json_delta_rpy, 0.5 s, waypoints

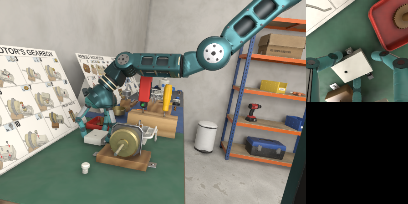R 602 -49 824, 0 0 -100, -90 -44 0, 72, tips 0 -44 152, 38 22 152, -39 22 152. Camera 408 562 1077, 5 -98 -20, -99 -7 13

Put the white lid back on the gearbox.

{"arm": {"position": {"x": 0.3, "y": 0.0, "z": 0.1}, "grip": 0.29, "thumb": {"thumb_x": 0.0, "thumb_y": 15.2, "thumb_z": 0.1}, "index": {"index_x": -12.0, "index_y": -7.1, "index_z": 0.1}, "middle": {"middle_x": 12.0, "middle_y": -7.1, "middle_z": 0.1}}}
